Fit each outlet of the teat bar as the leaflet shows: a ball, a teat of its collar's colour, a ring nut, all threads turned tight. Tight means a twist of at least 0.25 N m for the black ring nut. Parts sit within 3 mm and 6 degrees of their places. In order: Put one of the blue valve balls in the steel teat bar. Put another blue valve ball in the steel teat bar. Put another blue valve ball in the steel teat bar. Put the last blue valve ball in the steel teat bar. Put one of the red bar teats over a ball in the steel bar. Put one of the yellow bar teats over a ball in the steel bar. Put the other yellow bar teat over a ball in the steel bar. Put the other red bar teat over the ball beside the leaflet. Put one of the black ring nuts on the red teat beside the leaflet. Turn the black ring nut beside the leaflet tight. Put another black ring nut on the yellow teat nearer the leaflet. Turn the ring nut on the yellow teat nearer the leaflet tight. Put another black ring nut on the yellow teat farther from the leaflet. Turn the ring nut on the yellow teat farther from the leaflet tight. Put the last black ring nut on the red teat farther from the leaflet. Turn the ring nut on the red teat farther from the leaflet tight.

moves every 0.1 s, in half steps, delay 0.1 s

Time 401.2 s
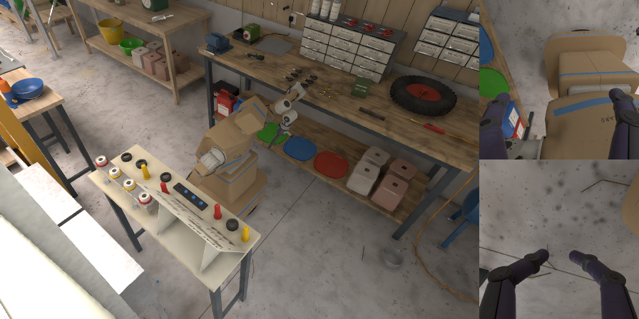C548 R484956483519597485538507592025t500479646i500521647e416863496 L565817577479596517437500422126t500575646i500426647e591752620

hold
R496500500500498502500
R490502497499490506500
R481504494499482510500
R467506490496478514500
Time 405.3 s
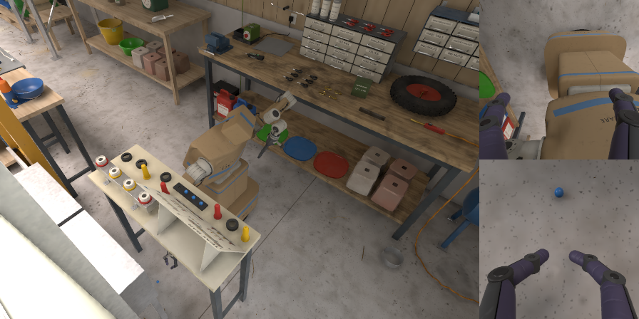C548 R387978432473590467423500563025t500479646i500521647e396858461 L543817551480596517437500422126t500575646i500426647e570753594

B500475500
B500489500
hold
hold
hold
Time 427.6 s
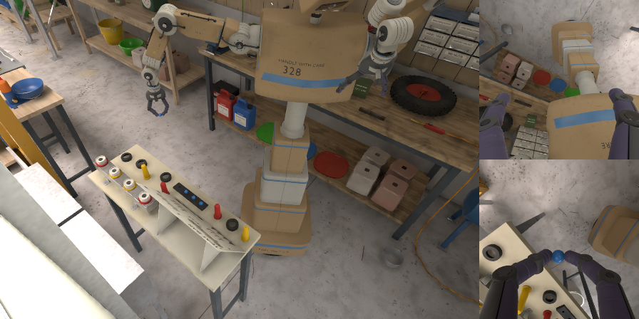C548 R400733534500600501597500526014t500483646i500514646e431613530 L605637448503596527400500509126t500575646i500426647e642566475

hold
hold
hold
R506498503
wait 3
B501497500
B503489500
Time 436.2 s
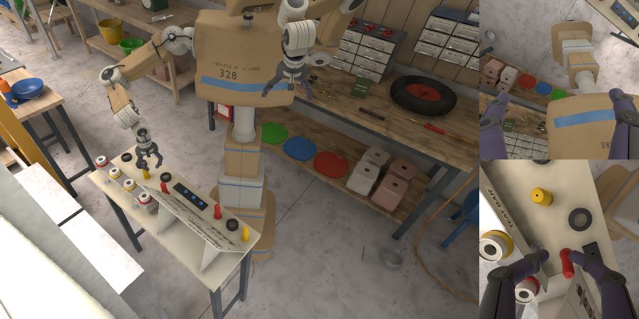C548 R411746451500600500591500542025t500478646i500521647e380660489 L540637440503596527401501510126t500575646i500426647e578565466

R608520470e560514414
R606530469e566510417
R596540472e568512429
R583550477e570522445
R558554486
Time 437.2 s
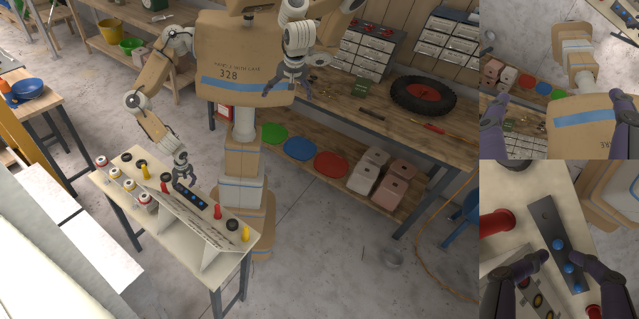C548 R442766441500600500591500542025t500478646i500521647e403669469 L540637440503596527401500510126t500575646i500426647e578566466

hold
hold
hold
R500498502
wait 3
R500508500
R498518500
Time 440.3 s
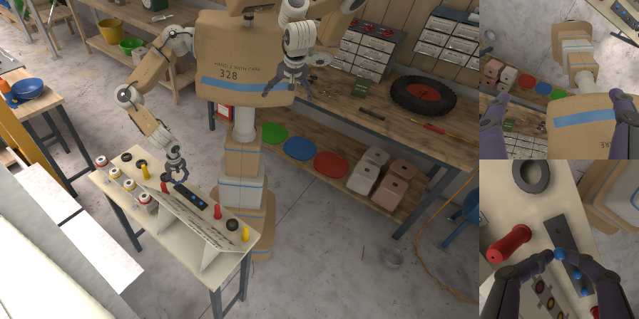C548 R429758448500600499591500542013t500485646i500515647e388662478 L540637440503596527401500510126t500575646i500426647e578566466

R402454535
R397462525
R393466518
R390470512
R388472508500502502500
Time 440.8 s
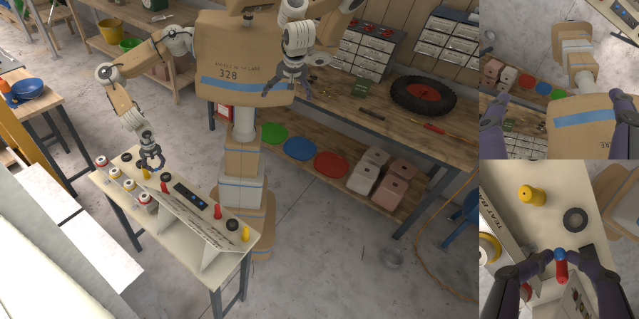C548 R405748455500600500591500542013t500485646i500515647e375652491 L540637440503596527401500510126t500575646i500426647e577566466

R391474504
R391476504
R391480502
R399484503
R417490503
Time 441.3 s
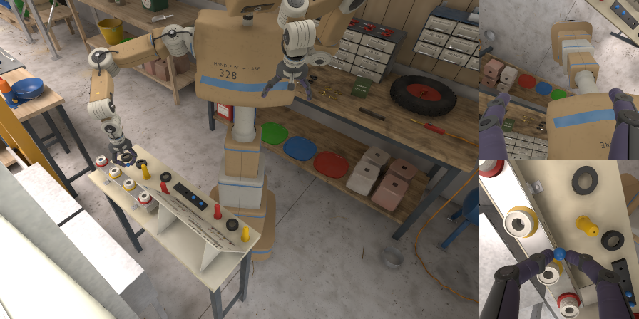C548 R371742455500600500591500541013t500485646i500515647e369643501 L540637440503596527401500510126t500575646i500426647e578566466

R435496503
R460502502e504498484
R480504502
R494502501
hold
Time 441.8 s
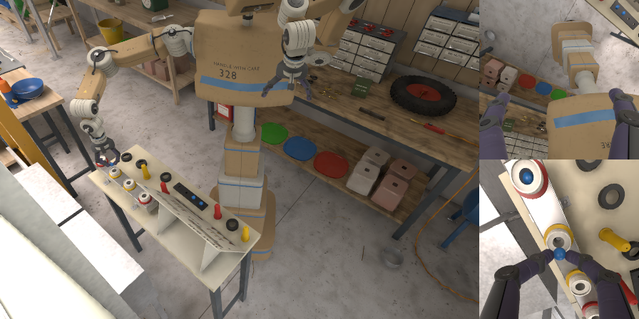C548 R358742455500600500591500541013t500485646i500515647e370643499 L540637440503596527401500510126t500575646i500426647e578566466

hold
hold
Ri500490496
hold
R506496503
hold
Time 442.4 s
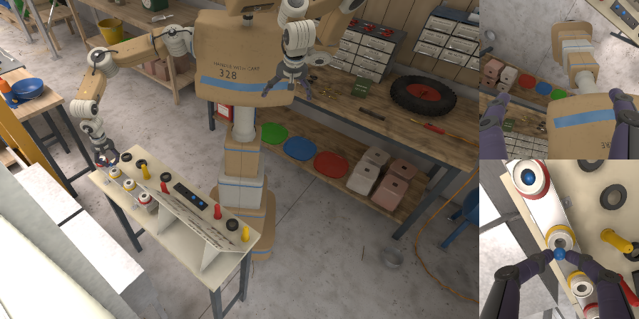C548 R358743455500600500591500541013t500485646i500515647e370643499 L540637440503596527401500510126t500575646i500426647e578566466

hold
hold
R504506500
R504516500
R504524500
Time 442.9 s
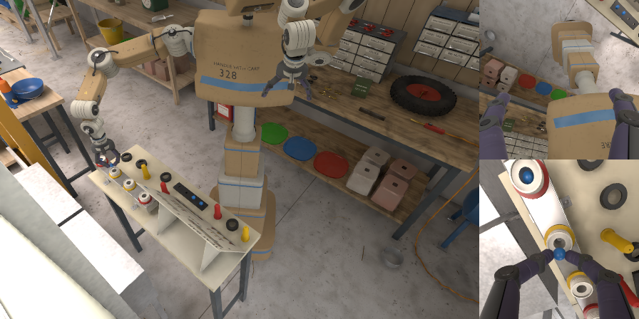C548 R358745455500600500591500541013t500485646i500515647e370644498 L540637440503596527401500510126t500575646i500426647e578566466

R502528502
R504522504
R504510502
R504502502
hold
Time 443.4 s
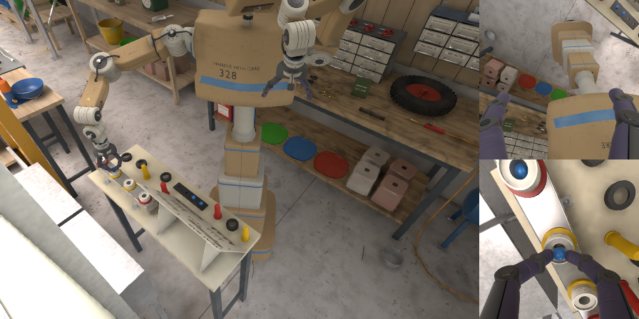C548 R358750455500600500591500541013t500485646i500515647e371647497 L540637440503596527401500510126t500575646i500426647e578566466

hold
R502496502500498500500t500505498i500493497
Rt500502499i500498499
Rt500499500i500501500
R504494502t500497500i500503500
R506482501t500495500i500505500
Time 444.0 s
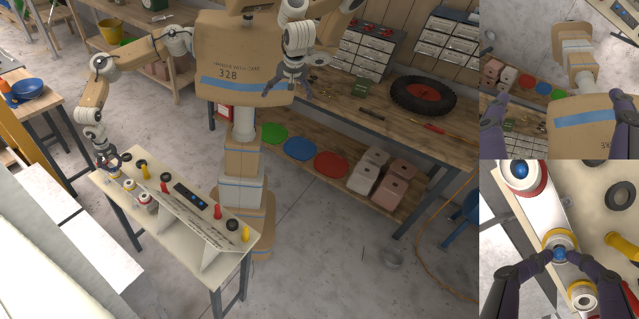C548 R358750455500600500591500542016t500484646i500517647e371647496 L540637440503596527401500510126t500575646i500426647e578566466

R512468499t500494500i500505500
R541466494t500496500i500503500
R574474486t500499500i500501500
R599482477
R609488476
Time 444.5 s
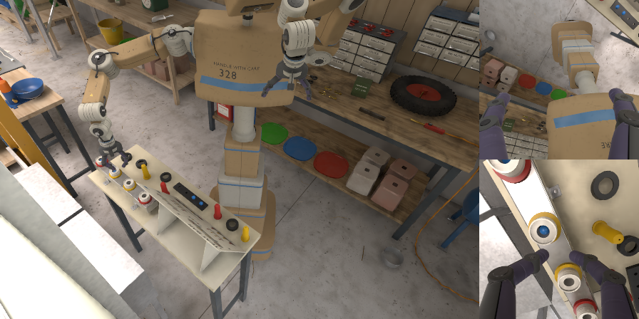C548 R369744452499600500591501542026t500479646i500521647e370644498 L540637440503596527401501510126t500575646i500426647e578566466

R615494474
R615498474
R613500476
R613500476
R615502474
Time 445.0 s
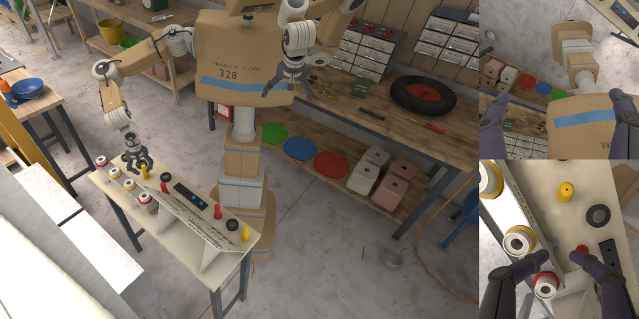C548 R399744445499600500591500542025t500479646i500521647e375649488 L540637440503596527401501510126t500575646i500426647e578566466

R613504476e550516431
R611508476e556510428
R613512474e569512425
R609522476e576516432
R605530477e581522442
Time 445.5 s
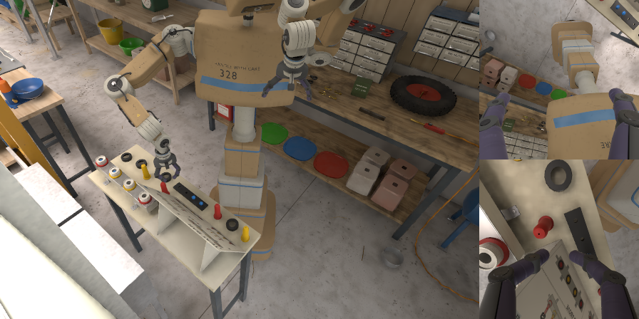C548 R432748438500600500591500542025t500479646i500521647e394656467 L540637440503596527401501510126t500575646i500426647e578566466

R597542480
R582552485
R555556490
R533552494
R514538500
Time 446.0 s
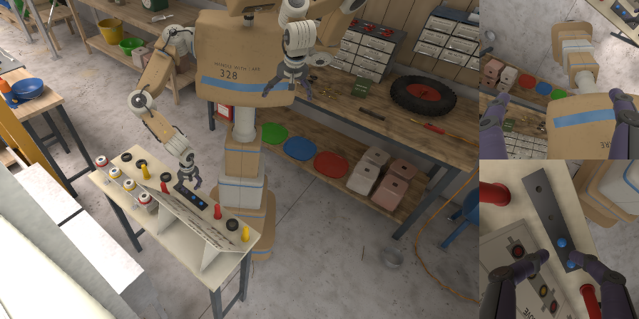C548 R450762433499600501591500542025t500479646i500521647e413665460 L541637440503596527401500510126t500575646i500426647e578566466

R504524502
R500510500
hold
hold
hold
hold
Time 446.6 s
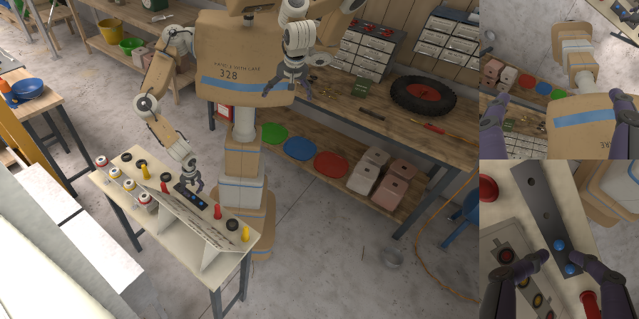C548 R451766433500600500591500542025t500479646i500521647e415667460 L540637440503596527401500510126t500575646i500426647e578566466

hold
R500496504
hold
hold
R500498502
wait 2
R500506502
R500518502500502500500
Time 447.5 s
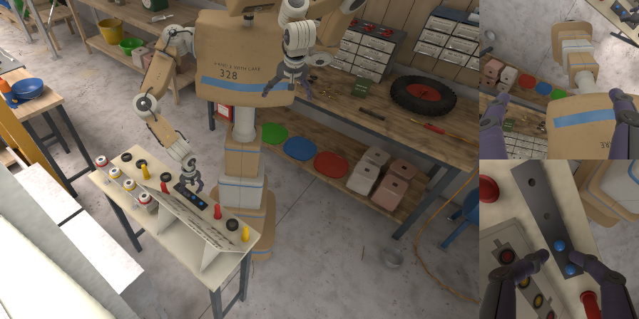C548 R450767433500600500591500542025t500479646i500521647e415667461 L540637440503596527401500510126t500575646i500426647e578566466

R502526504
R502526502498500500500
R500520502
R502512502
hold
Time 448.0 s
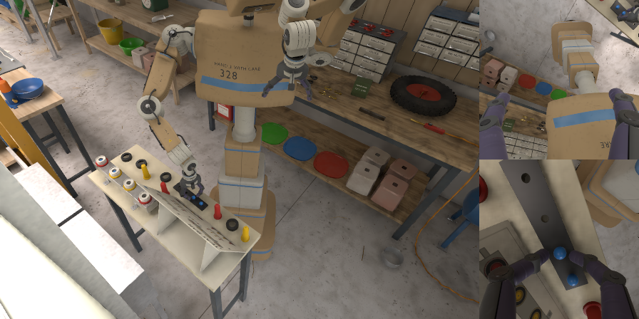C548 R450773433500600500591500541025t500479646i500521647e417670462 L540637440503596527401500510126t500575646i500426647e578566466

hold
R500496502
hold
Rt500506500i500494500
hold
Rt500506500i500494500
Rt500506500i500494500
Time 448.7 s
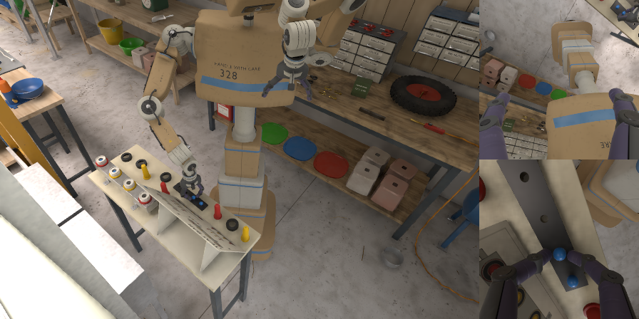C548 R450773433500600500591500541016t500484647i500517647e418670462 L540637440503596527401500510126t500575646i500426647e578566466

Rt500503499i500496499
Rt500505497i500491496
Rt500506497i500490496
Rt500507497i500490496
R502494504
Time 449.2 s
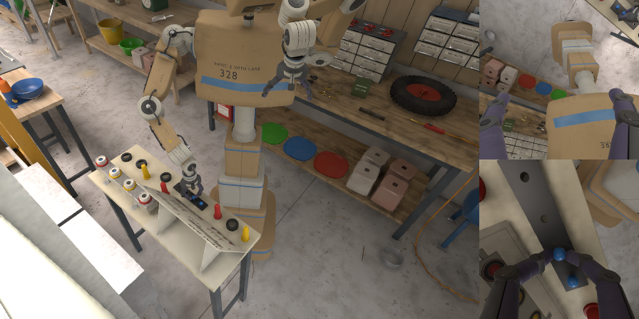C548 R450773433500600500591500541013t500485646i500515647e418670462 L540637440503596527401500510126t500575646i500426647e578566466

R500484504
R496470502
R482448502
R461432506
R439430507
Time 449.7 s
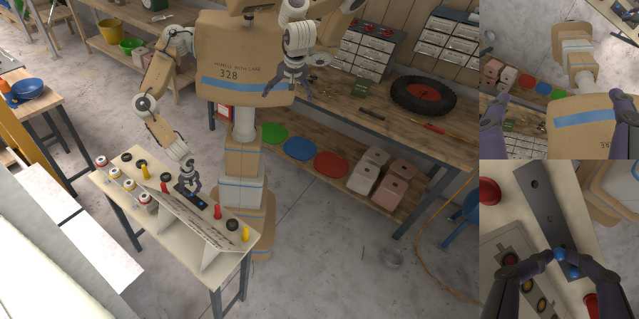C548 R448765433500600499591500541013t500485646i500515647e413667461 L541637440503596527401500510126t500575646i500426647e578566466

R420436509
R413444508
R409450508
R404454510
R406458510
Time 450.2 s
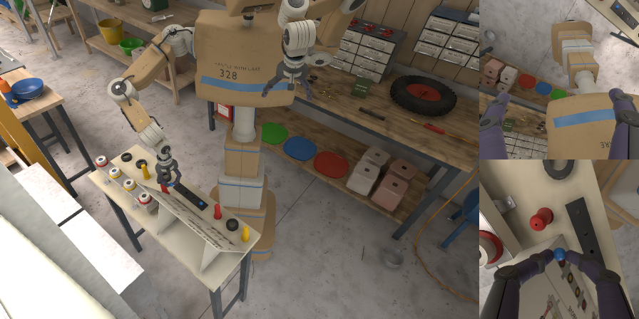C548 R425750435500600499591500541013t500485646i500515647e394656468 L540637440503596527401500510126t500575646i500426647e578566466

R404460510
R402462509
R402466509
R405470508
R407476508
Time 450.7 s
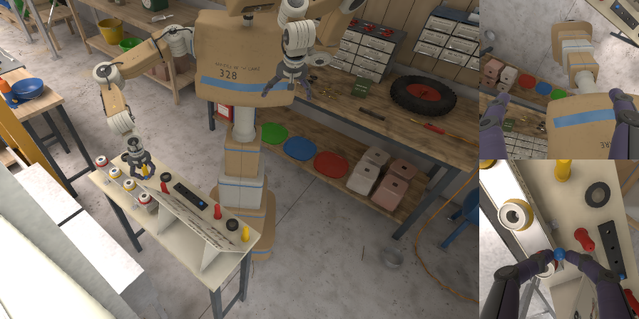C548 R396740437500600500591500541013t500485646i500515647e378646481 L540637440503596527401500510126t500575646i500426647e578566466

R415486509
R433500509
R453512507
R473516505
R492512503
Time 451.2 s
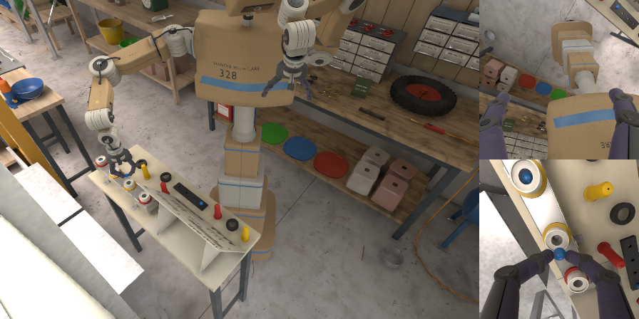C548 R379741438500600500591500541013t500485646i500515647e376645485 L540637440503596527401500510126t500575646i500426647e578566466

R500506502
hold
hold
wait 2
R504496502
R506496503
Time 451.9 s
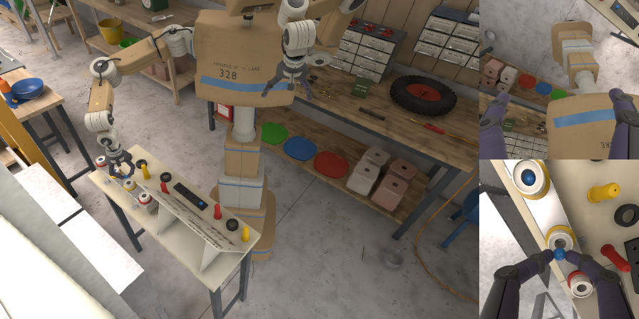C548 R379743438500600500591500541013t500485646i500515647e376645484 L540637440503596527401500510126t500575646i500426647e578566466

hold
hold
hold
R504506500
R506518499
R504526500
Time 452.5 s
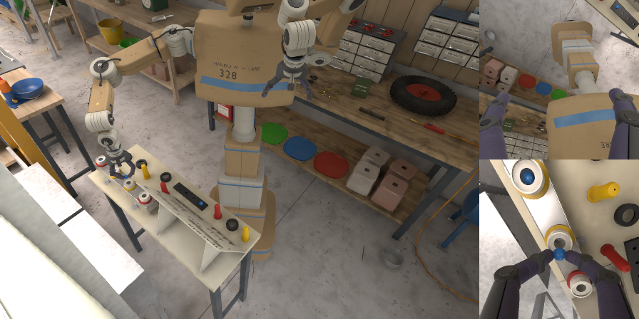C548 R379743438500600500591500541013t500485646i500515647e376646484 L540637440503596527401500510126t500575646i500426647e578566466

R502528502500500500500
R504520502
R504510502
R502504504
hold
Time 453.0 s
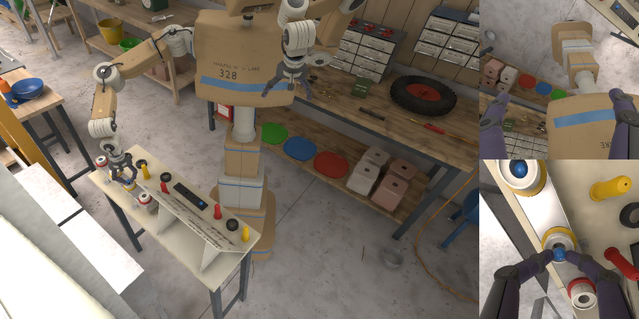C548 R380750437500600500591500541013t500485646i500515647e378649482 L540637440503596527401500510126t500575646i500426647e578566466

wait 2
Rt500503499i500495498
Rt500499500i500499500
Rt500498500i500502500
R504492502t500496500i500504500
R504480500t500494500i500505500
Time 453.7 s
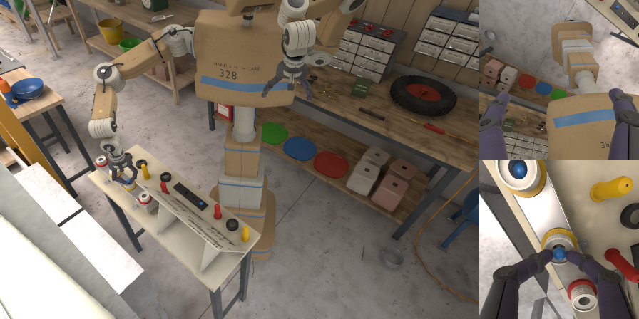C548 R380750438500600500591500541017t500483646i500517647e378649482 L540637440503596527401500510126t500575646i500426647e578566466

R512470499
R541468496t500498500i500502500
R576472490
R600480487
R610488486e531506455
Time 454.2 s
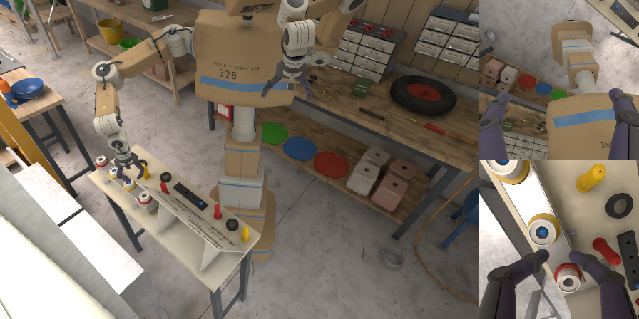C548 R393744435500600500591500541025t500479646i500521647e379648480 L540637440503596527401501510126t500575646i500426647e578566466

R616494485
R617498483
R614502484
R614504484
R614506484e573512440
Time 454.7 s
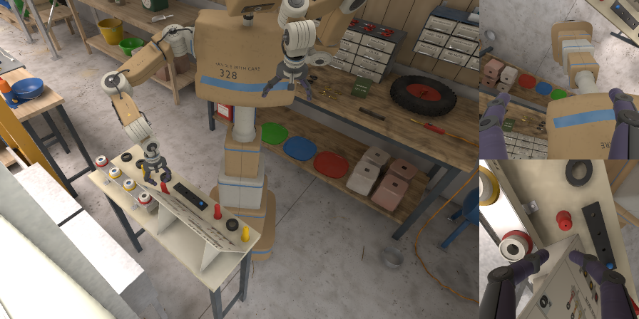C548 R420744431500600500591500541025t500479646i500521647e389651470 L540637440503596527401501510126t500575646i500426647e578565466

R616512485e581508441
R610520484
R604530485
R596544488
R580556491
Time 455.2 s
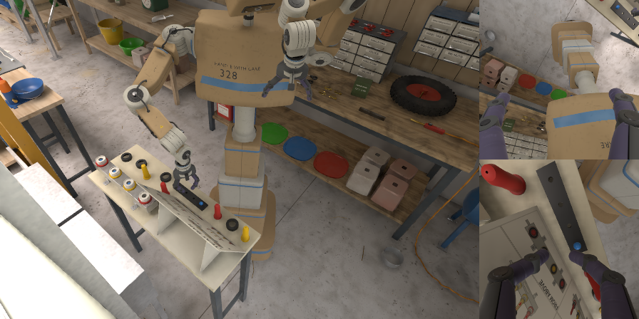C548 R450751426500600500591500541025t500479646i500521647e410656457 L540637440503596527401500510126t500575646i500426647e578565466

R553558494
R530554497
R512538501
R504524502
R500510502
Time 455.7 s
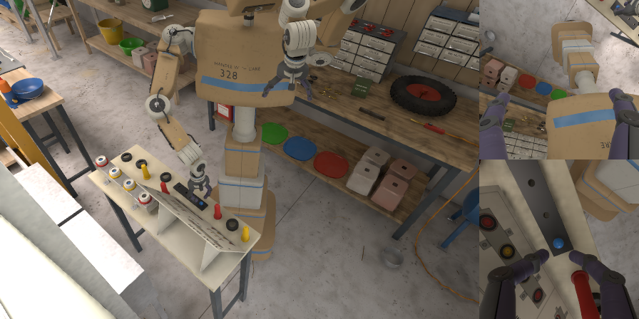C548 R461765425500600501591500541025t500479646i500521647e427664455 L541637440503596527401500510126t500575646i500426647e578565466

hold
hold
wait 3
R498498504
hold
hold
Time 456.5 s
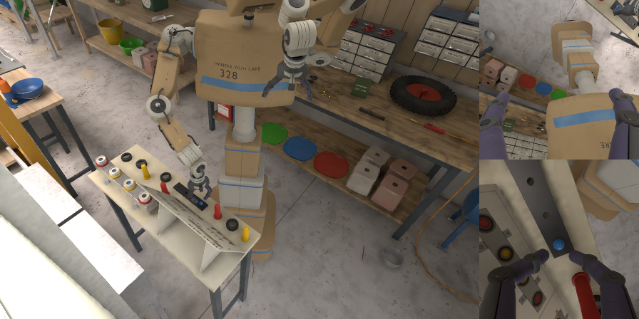C548 R460766425500600500591500541025t500479646i500521647e428665456 L541637440503596527401500510126t500575646i500426647e578566466

hold
R500506504
R500518504
R500526504
R500526504
R500520502
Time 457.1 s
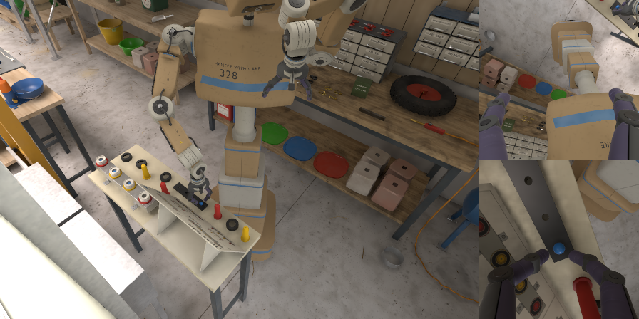C548 R460770425500600500591500541025t500479646i500521647e430667457 L541637440503596527401500510126t500575646i500426647e578566466

R502512504
hold
R500498502
hold
hold
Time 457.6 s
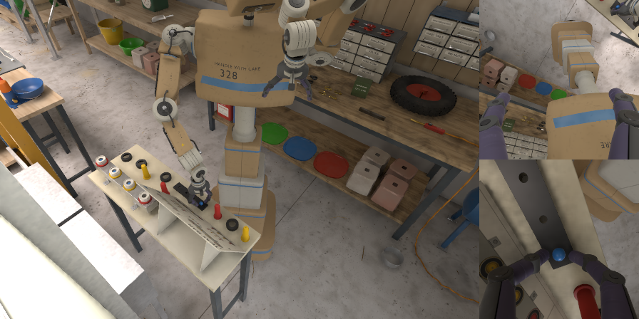C548 R460773425500600500591500541025t500479646i500521647e432669458 L541637440503596527401500510126t500575646i500426647e578565466

Rt500506500i500494500
hold
Rt500506500i500494500
Rt500506500i500493500
Rt500502499i500496498
Rt500505497i500491496
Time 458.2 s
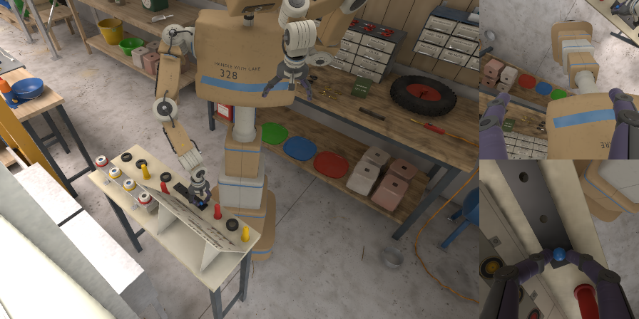C548 R460773425500600500591500541014t500485647i500516648e432669458 L541637440503596527401500510126t500575646i500426647e578566466

Rt500506497i500490496
R500494504t500507498
R500482504t500507498
R496466504
R475446509
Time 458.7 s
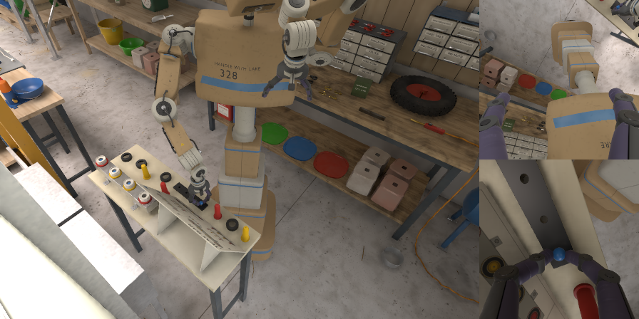C548 R460771425500600500591500541013t500485646i500515647e429667457 L541637440503596527401500510126t500575646i500426647e578566466

R452430515
R434422519
R421424523
R413430523
R412434516
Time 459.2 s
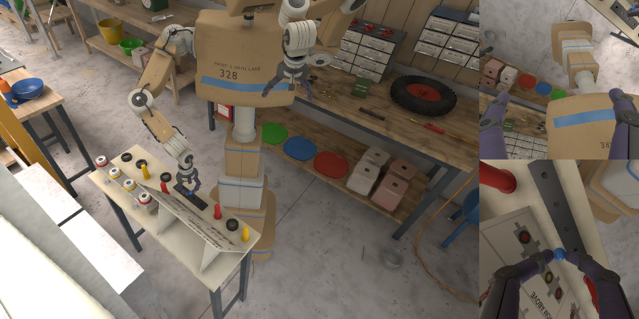C548 R444753429500600499591500541013t500485646i500515647e405658460 L540637440503596527401500510126t500575646i500426647e578566466

R409438508e431448523
R407444500e441446522
R403450487e454450519
R402458475
R407472470
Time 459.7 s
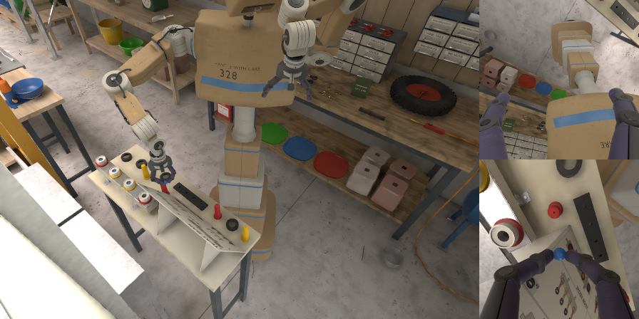C548 R422740429500600500591500541013t500485646i500515647e391647466 L540637440503596527401500510126t500575646i500426647e578566466

R415488468
R435510473
R460526483
R481528494
R496518500
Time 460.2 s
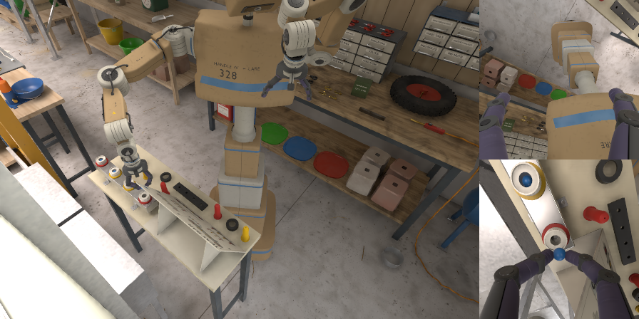C548 R401740421501600500591499541013t500485646i500515647e389644467 L540637440503596527401500510126t500575646i500426647e578566466

R502508502
hold
hold
hold
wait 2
R506496503
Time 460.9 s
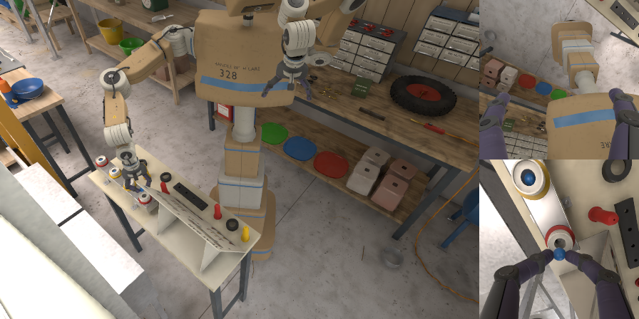C548 R400743420500600500591500541013t500485646i500515647e390646466 L540637440503596527401500510126t500575646i500426647e578566466

hold
R506496503
hold
hold
R504506502
R504518500
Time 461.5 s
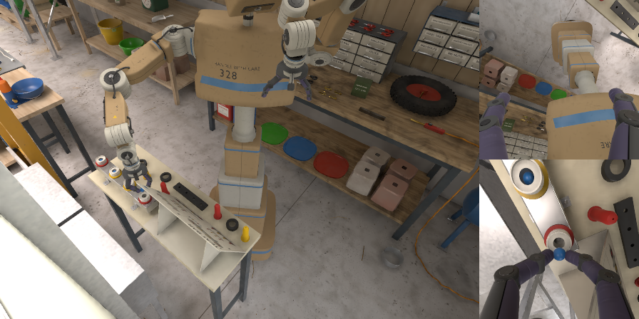C548 R401743420500600500591500541013t500485646i500515647e390646466 L540637440503596527401500510126t500575646i500426647e578566466

R502526500
R502528502
R502520504
R502512504
hold
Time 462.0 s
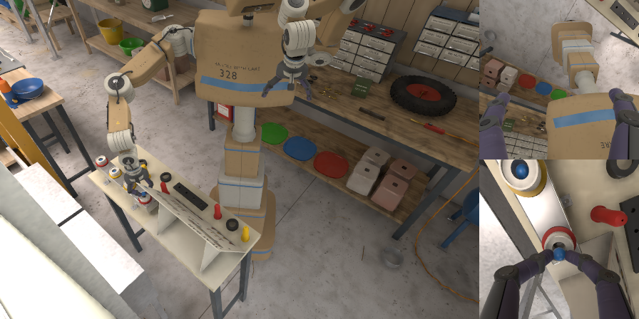C548 R401749420500600500591500541013t500485646i500515647e393650465 L540637440503596527401500510126t500575646i500426647e578566466

hold
hold
Rt500503499i500495498
Rt500499500i500499500
Rt500498500i500502500
R504494502t500496500i500504500
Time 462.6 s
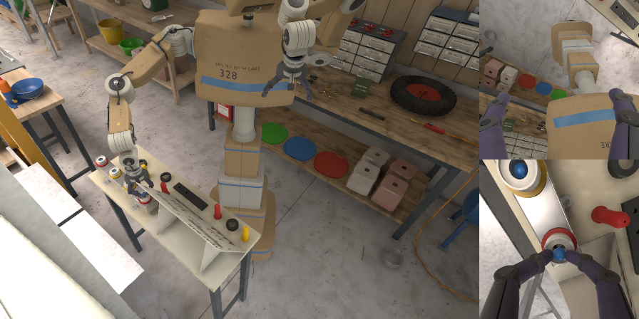C548 R401750420500600500591500541015t500484646i500516647e393650465 L540637440503596527401500510126t500575646i500426647e578566466

R504482502t500490500i500510500
R505468507t500490500i500509500
R521466528t500494499i500506499
R541472549i500502499
R555486566t500501500
